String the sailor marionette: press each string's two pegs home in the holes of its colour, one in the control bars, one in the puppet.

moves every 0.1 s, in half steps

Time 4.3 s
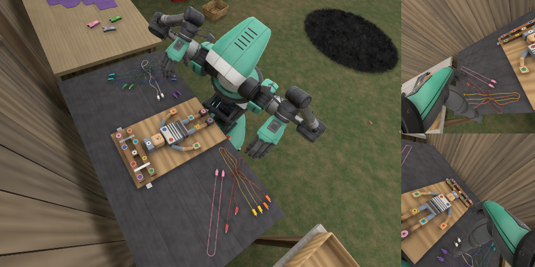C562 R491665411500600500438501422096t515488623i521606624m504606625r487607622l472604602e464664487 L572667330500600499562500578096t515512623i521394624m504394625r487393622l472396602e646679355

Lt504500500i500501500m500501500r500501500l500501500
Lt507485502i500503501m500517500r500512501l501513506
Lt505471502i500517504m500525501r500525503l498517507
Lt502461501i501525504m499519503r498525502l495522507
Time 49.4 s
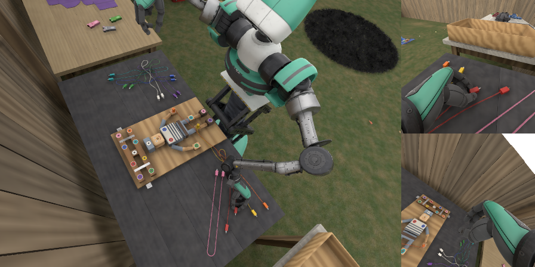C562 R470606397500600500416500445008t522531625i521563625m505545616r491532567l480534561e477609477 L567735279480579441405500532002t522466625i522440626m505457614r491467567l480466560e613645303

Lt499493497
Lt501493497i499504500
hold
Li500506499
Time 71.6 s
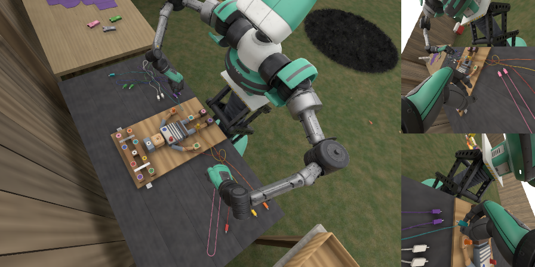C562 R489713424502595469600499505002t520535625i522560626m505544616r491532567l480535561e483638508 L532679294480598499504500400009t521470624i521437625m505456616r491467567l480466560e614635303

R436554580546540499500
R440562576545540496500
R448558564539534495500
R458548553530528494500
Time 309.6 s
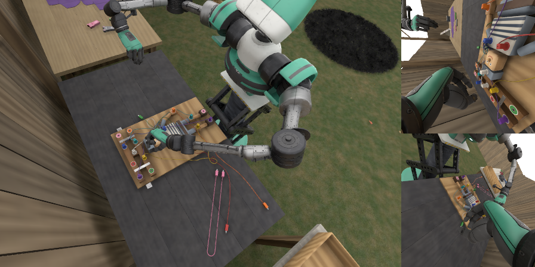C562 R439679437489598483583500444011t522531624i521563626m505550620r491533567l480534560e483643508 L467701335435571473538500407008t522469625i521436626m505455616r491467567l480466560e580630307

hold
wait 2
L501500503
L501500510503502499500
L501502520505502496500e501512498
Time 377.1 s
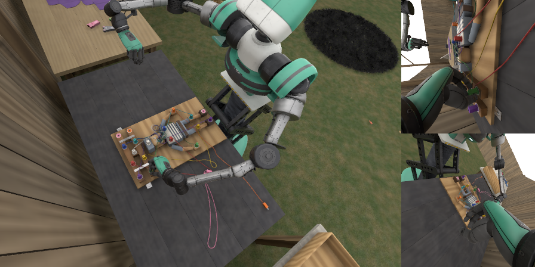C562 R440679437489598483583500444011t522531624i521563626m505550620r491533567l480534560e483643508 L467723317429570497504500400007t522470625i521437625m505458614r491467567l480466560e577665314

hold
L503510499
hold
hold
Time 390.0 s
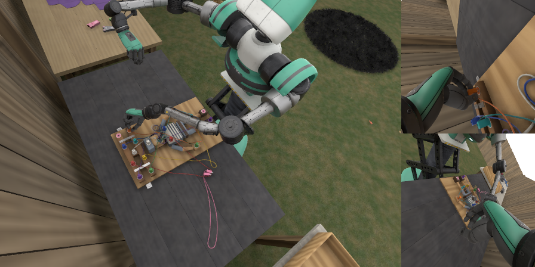C562 R440679437489598483583500444011t522531624i521563626m505550620r491533567l480534560e483643508 L435721369450571449572500430008t524471624i521439626m505458614r491467567l480466560e547663338

Lt500505501m500496504
Lt499498501i500501501
Lm500496504
Lt499496500i500502500m499495504
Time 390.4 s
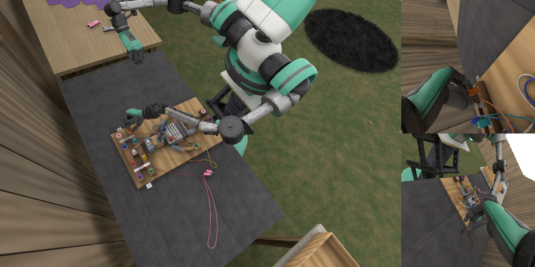C562 R440679437489598483583500444011t522531624i521563626m505550620r491533567l480534560e483643508 L435721369450570449572500430010t523473625i521438627m505457615r491467567l480466560e547663338

hold
Lm499494504
Lm500494504
hold
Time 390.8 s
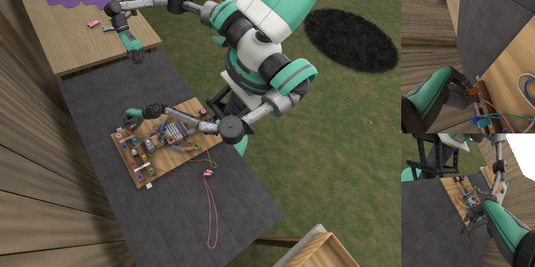C562 R440679437489598483583500444011t522531624i521563626m505550620r491533567l480534560e483643508 L435721369450570449572500430009t523471625i521438627m505456616r491467567l480466560e547663338

Lm500496503
Li500500499
Li500501499
L501508498
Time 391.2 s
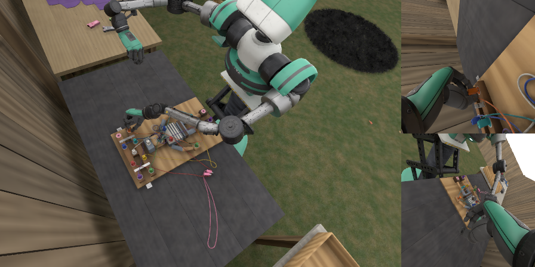C562 R440679437489598483583500444011t522531624i521563626m505550620r491533567l480534560e483643508 L435721369450570449572500430008t523471625i521439626m505456616r491467567l480466560e547663338

L502512497i500502500
L502514497i500503500
L501516498
L499518497i500503500
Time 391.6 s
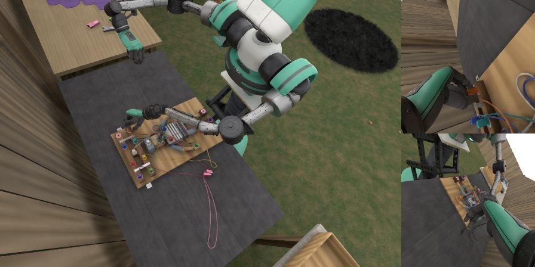C562 R440679437489598483583500444011t522531624i521563626m505550620r491533567l480534560e483643508 L435721369450570449572501430007t523471625i521440627m505458614r491467567l480466560e547663338

L499520497
L499520497
L499520497i499501500
L499520497i499500499
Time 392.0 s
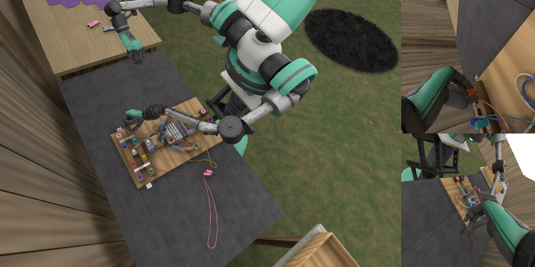C562 R440679437489598483583500444011t522531624i521563626m505550620r491533567l480534560e483643508 L435723369450570449572501430007t523471625i521440627m505458614r491467567l480466560e547664339

L501522496
L501524496i501498499
L501526496
L501526496i501499501
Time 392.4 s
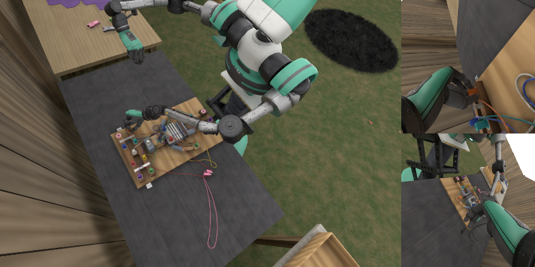C562 R440679437489598483583500444011t522531624i521563626m505550620r491533567l480534560e483643508 L434723369450570449572501430007t523471625i521439626m505459613r491467567l480466560e547664340

hold
L507504497
L514480500
L513476499
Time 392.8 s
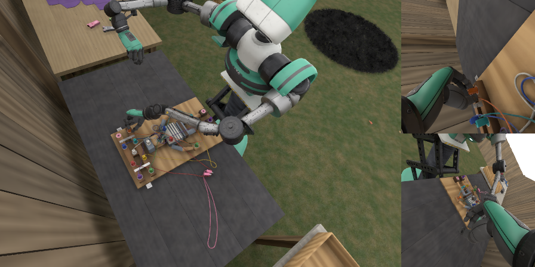C562 R439679436489598484583500444011t522531624i521563626m505550620r491533567l480534560e483643508 L436721369451571449572500430011t523471625i522437628m505453618r491467567l480466560e548663338

L507480500i499503499
L503492499i499505498
Li498508497
Li499509497
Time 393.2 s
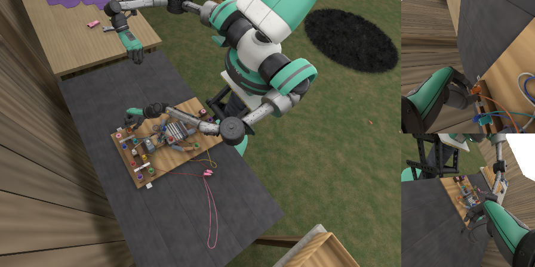C562 R439679437489598483583500444011t522531624i521563626m505550620r491533567l480534560e483643508 L436719369451571449572500430010t523471625i520439626m505452619r491467567l480466560e548662337

L501500498i499509497
Li500508498
L504496498i501504500
L514482504501500498500e502484487
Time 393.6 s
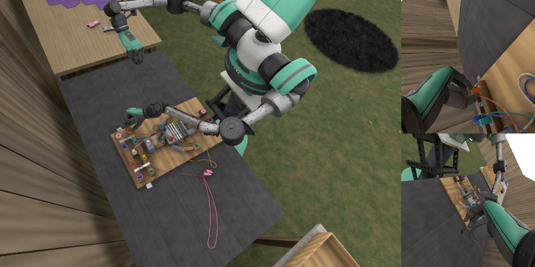C562 R439679437489598483583500444011t522531624i521563626m505550620r491533567l480534560e483643508 L436719369451571449572500430010t523471625i521440627m505452619r491467567l480466560e548662337

L525464509502502497500i502502500
L541444496510510488500i501501500
L559432476522516478500i500496500
L577432452528522468500t499499500
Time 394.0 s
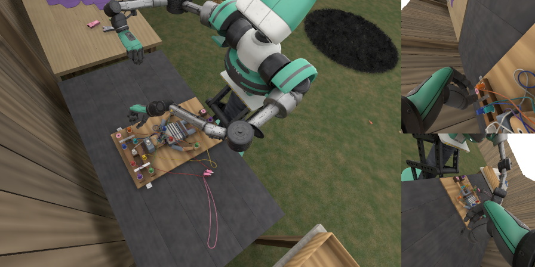C562 R439679437489598483583500444011t522531624i521563626m505550620r491533567l480534560e483643508 L446709367455580459567500426009t523471625i522441626m505452619r491467567l480466560e552654327

L590444440531526463500i499496500
L597462430533528462500i500496500
L601478427531526460500i500496500
L602490428529528457500i500498500
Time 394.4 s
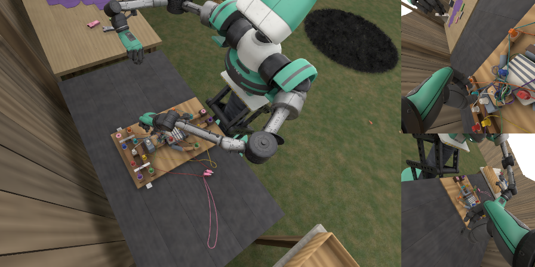C562 R440679436489598483583500444011t522531624i521563626m505550620r491533567l480534560e483643508 L466703354473595483553499415011t522470625i521436626m505452619r491467567l480466560e566646314

L603498431527528455500i500500499
L601508430525528454500e532508485
L599518429522528455500e517506492
L596530431521528454500e502508501
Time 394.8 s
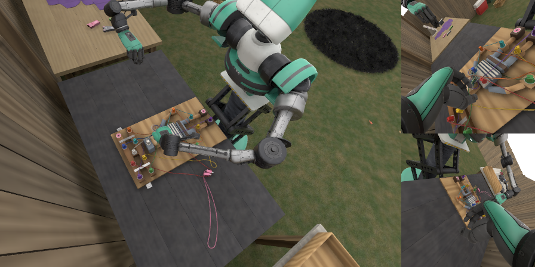C562 R439679437489598483583500444011t522531624i521563626m505550620r491533567l480534560e483643508 L484704343497600498538500407010t522470625i521437625m505452619r491467567l480466560e574648310

L593542435517526452500
L591554438514526449500
L590562440511528450500
L589564441511528450500
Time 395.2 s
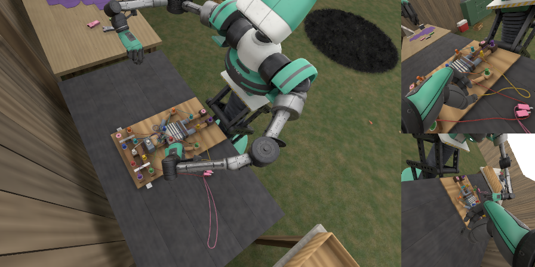C562 R439679437489598484583500444011t522531624i521563626m505550620r491533567l480534560e483643508 L505715328534594506518500402010t522470625i521436625m505452619r491467567l480466560e571652313

L586562442509526451500
L577556448505522456500
L565546459503520463500
L550534471501514477500
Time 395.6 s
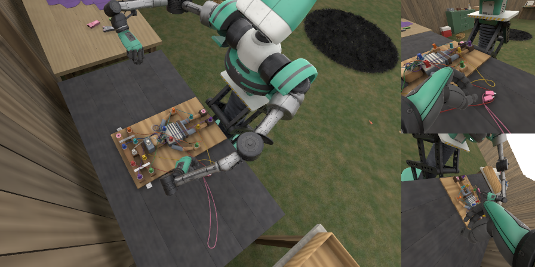C562 R439679436489598484583500444011t522531624i521563626m505550620r491533567l480534560e483643508 L520725318559581503504501400010t522470625i521436625m505452619r491467567l480466560e562659320

L535522480500508486500
L519512489
L508506496
hold
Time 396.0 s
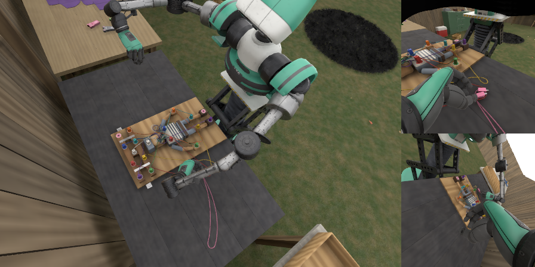C562 R439679436489598484583500444011t522531624i521563626m505550620r491533567l480534560e483643508 L524727316562579501502500400010t522470625i521436625m505452619r491467567l480466560e561661322

hold
hold
Lm500503497
hold
hold
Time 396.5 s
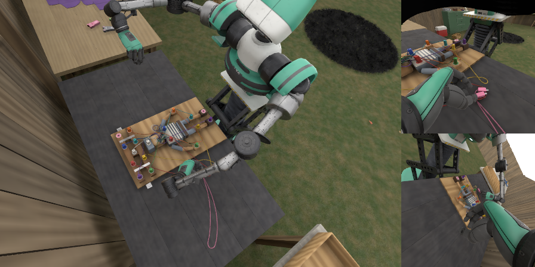C562 R439679437489598484583500444011t522531624i521563626m505550620r491533567l480534560e483643508 L524727316562579501502500400009t522470625i521436625m505455616r491467567l480466560e561661322

hold
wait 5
L506514494500504500500
L514530490500508500500
L515536491
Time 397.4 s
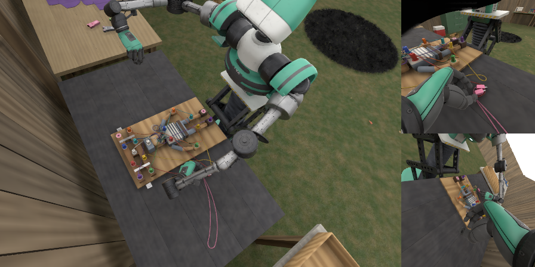C562 R439679437489598484583500444011t522531624i521563626m505550620r491533567l480534560e483643508 L525731315562579499499500400009t522470625i521436625m505455616r491467567l480466560e560662324

L512528496
L510516499
L512508500
L514502500
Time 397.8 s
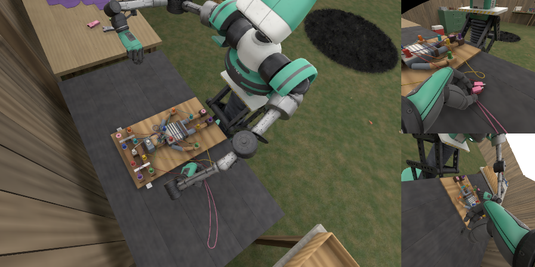C562 R439679437489598484583500444011t522531624i521563626m505550620r491533567l480534560e483643508 L528734315562579499498500400009t522470625i521436625m505455616r491467567l480466560e560664324

L516502498e523490477
L513502499e518490483
L510502499
L504502501
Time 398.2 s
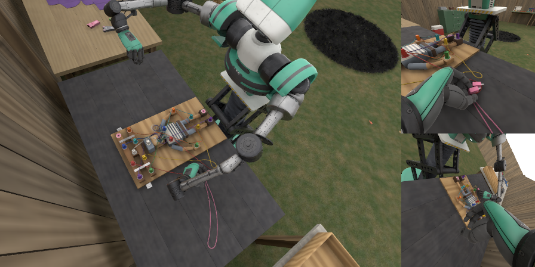C562 R439679436489598484583500444011t522531624i521563626m505550620r491533567l480534560e483643508 L530734314562579499498500400009t522470625i521436625m505455616r491467567l480466560e564663321

L500504500
Lm500500501
Lm500500502
hold
Lm500499502
hold
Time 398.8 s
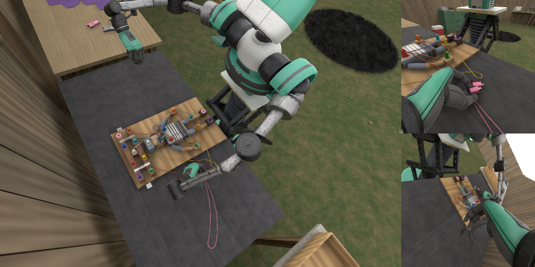C562 R440679437489598483583500444011t522531624i521563626m505550620r491533567l480534560e483643508 L530734315562579499498500400008t522470625i521436625m505457616r491467567l480466560e563663321

Lt499494500i500504500
hold
Li500504500
Li500504500
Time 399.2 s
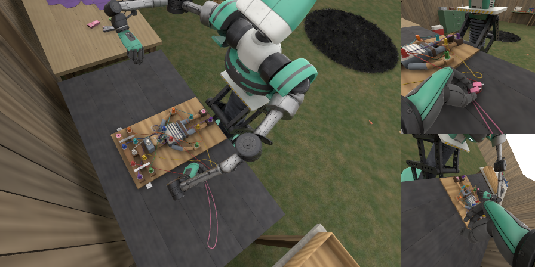C562 R440679437489598483583500444011t522531624i521563626m505550620r491533567l480534560e483643508 L530734315562579499498500400003t521466625i521439626m505457616r491467567l480466560e563663321

Lt500498499
Lt500497499i500504500
Lt500495498i500504500
Lt501494498i499506499
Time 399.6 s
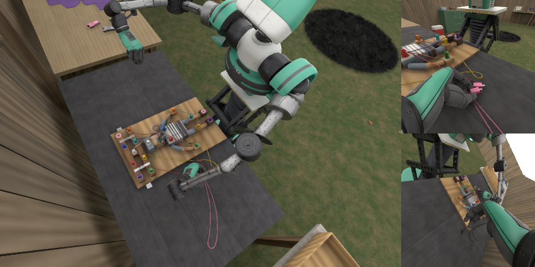C562 R440679437489598483583500444011t522531624i521563626m505550620r491533567l480534560e483643508 L530734315562579499498500400002t521465625i522440627m505457616r491467567l480466560e563663321

Lt502493498i499507498
hold
hold
Lt499499500
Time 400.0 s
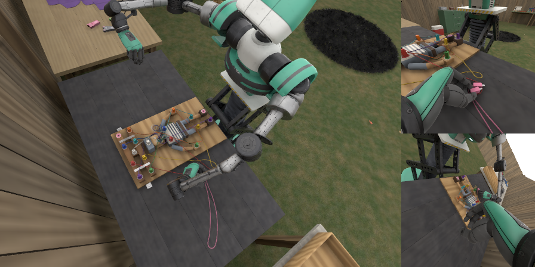C562 R440679437489598483583500444011t522531624i521563626m505550620r491533567l480534560e483643508 L530734315562579499498500400001t522465625i521441627m505457616r491467567l480466560e563663321

Lt498499500
L500496500t498497500
L497474501499500502500t500495500
L489446505500498507500t502492498
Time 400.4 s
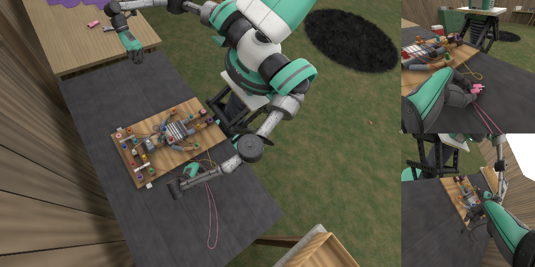C562 R439679437489598484583500444011t522531624i521563626m505550620r491533567l480534560e483643508 L529733315562579499498500400003t520467626i521442626m505456617r491467567l480466560e565662320

L480416513500492519500t502490497
L466396523499486531500
L453386531499484538500e562440453
L438392543497482541500e548446467
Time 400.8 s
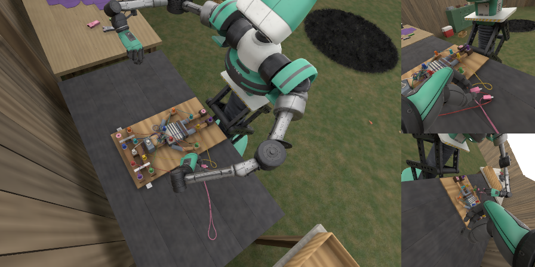C562 R440679437489598484583500444011t522531624i521563626m505550620r491533567l480534560e483643508 L521712320543590503507500400001t522464625i521441627m505456617r491467567l480466560e576652310

L422412556496482543500e529460481
L407436565496480543500e509478494
L398466572494480542500e492492502
L391488574491482542500e483500508
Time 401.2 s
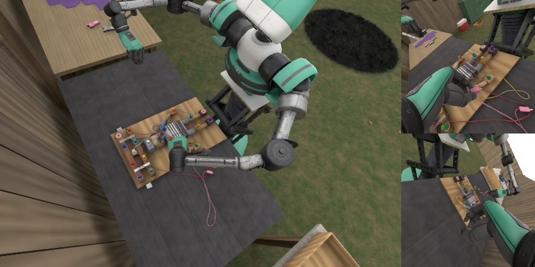C562 R440679437489598484583500444011t522531624i521563626m505550620r491533567l480534560e483643508 L502701333515599503520499402001t522464625i521441627m505456617r491467567l480466560e579646308

L387500574490482544500e473506511
L383500569490482544500e466504516
L381502561489480543500
L377502553486480543500
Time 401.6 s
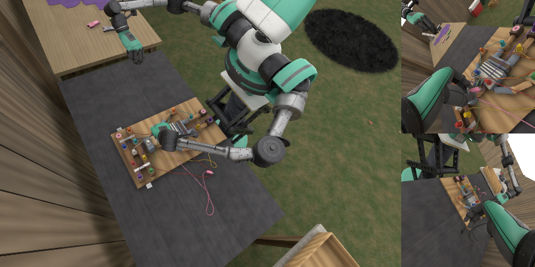C562 R439679437489598484583500444011t522531624i521563626m505550620r491533567l480534560e483643508 L478701346487599495532500405001t522464625i521441627m505456617r491467567l480466560e572647311

L373504543484482542500
L372510538482482541500
L371522535480482542500
L373534533480480542500e435512555
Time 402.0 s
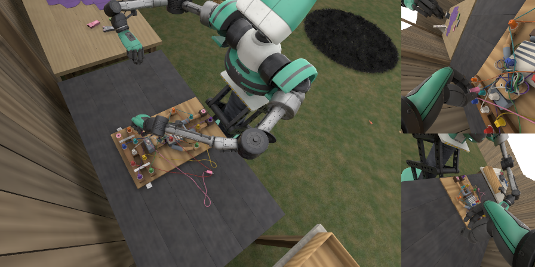C562 R439679437489598484583500444011t522531624i521563626m505550620r491533567l480534560e483643508 L452703354462590481544500410001t522464625i521441627m505456617r491467567l480466560e560649318

L375548533478480541500
L382554530477482538500
L400554528478486533500
L419544521482488527500
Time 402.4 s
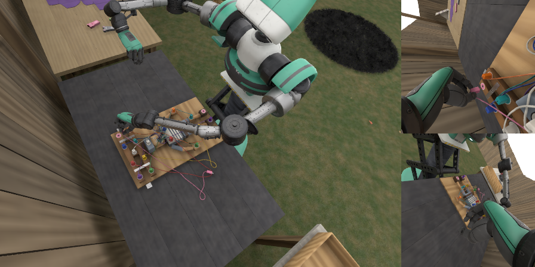C562 R439679437489598484583500444011t522531624i521563626m505550620r491533567l480534560e483643508 L431711359447578467553500415001t522464625i521441627m505456617r491467567l480466560e547654333

L442534515488492518500
L460526510493496510500
L479520503495498504500
L493518500
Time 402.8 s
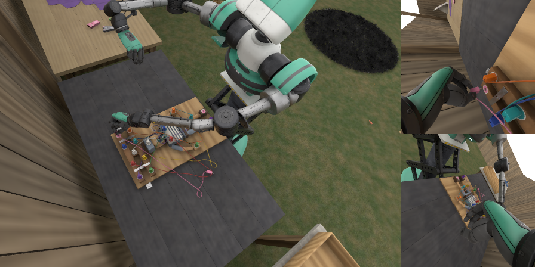C562 R439679437489598484583500444011t522531624i521563626m505550620r491533567l480534560e483643508 L422716361442571461556500417001t522464625i521441627m505456617r491467567l480466560e542658345

hold
hold
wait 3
L501502498
L503502495
